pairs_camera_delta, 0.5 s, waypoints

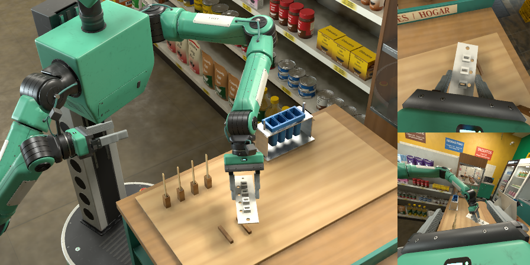R -219 -7 1484, 88 -29 37, 44 21 -88, 110. L 135 181 1633, 6 99 9, -100 6 1, 57. Base. Camera 1316, -5 -76 -64

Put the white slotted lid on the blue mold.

R: position x=+0 y=+0 z=+0 rotation rx=-0.1 ry=+0.0 rz=+0.0 | L: position x=+32 y=-54 z=+29 rotation rx=-1.5 ry=-26.0 rz=-21.6 grip=-6 | base forward=+0 left=+0 turn_left=+0.0
